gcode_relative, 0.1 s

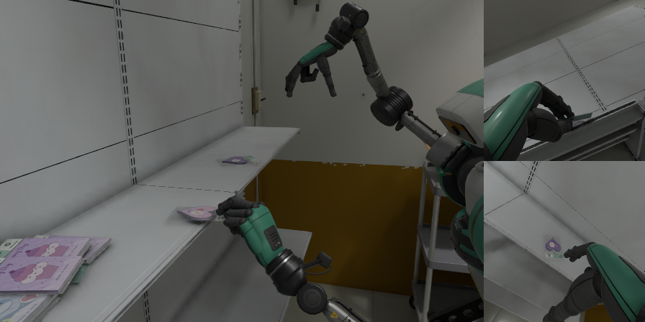R 502 -127 1335, 0 0 -100, 100 1 0, 96, tips 15 -12 123, 23 106 124, 6 106 125, -10 40 67, -21 39 61. L 605 297 1136, 94 -34 -1, -1 0 -100, 0, tips 15 -41 124, 24 -51 125, 5 -53 125, -10 -41 57, -22 -41 52. Camera 351 974 1426, 30 -92 -25, -95 -30 -3

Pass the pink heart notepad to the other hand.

T1 G91 G1 X2.1 Y10.9 Z-1.9 A0.0 B0.0 C1.6 S96.0
T2 G91 G1 X-2.6 Y-5.0 Z11.4 A0.0 B0.0 C-2.5 S0.0
